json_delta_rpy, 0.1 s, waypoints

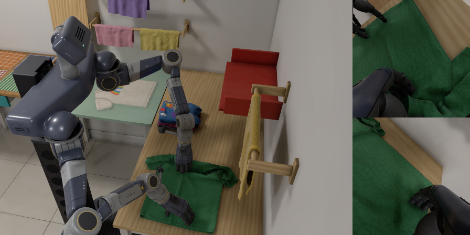R 466 -189 816, 0 0 -100, 100 1 0, 75, tips 15 3 126, 21 92 126, 4 95 125, -12 92 122, -28 94 107. L 433 83 827, -4 37 -93, -8 92 37, 44, tips 15 -17 124, 21 -76 125, 4 -77 125, -12 -76 122, -28 -79 109. Base. Camera 591 -945 1982, -13 75 -64, 99 17 0

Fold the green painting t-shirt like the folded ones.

{"right": {"position": {"x": 0.7, "y": -0.6, "z": -2.9}, "rotation": {"roll": 0.0, "pitch": -0.4, "yaw": 0.2}, "grip": 0.68, "thumb": {"thumb_x": 0.0, "thumb_y": 6.1, "thumb_z": 0.0}, "index": {"index_x": -0.5, "index_y": -3.4, "index_z": 0.5}, "middle": {"middle_x": 0.0, "middle_y": -2.5, "middle_z": 0.5}, "ring": {"ring_x": 0.0, "ring_y": -1.5, "ring_z": 0.0}, "little": {"little_x": 0.0, "little_y": -1.5, "little_z": 1.0}}, "left": {"position": {"x": 0.9, "y": 12.4, "z": -0.2}, "rotation": {"roll": 0.1, "pitch": -0.5, "yaw": -0.5}, "grip": 0.45, "thumb": {"thumb_x": 0.1, "thumb_y": 0.3, "thumb_z": 0.0}, "ring": {"ring_x": 0.0, "ring_y": -0.2, "ring_z": 0.0}, "little": {"little_x": 0.0, "little_y": -0.2, "little_z": 0.0}}, "base": {"forward": 0.4, "left": 0.1, "turn_left": 0.0}}
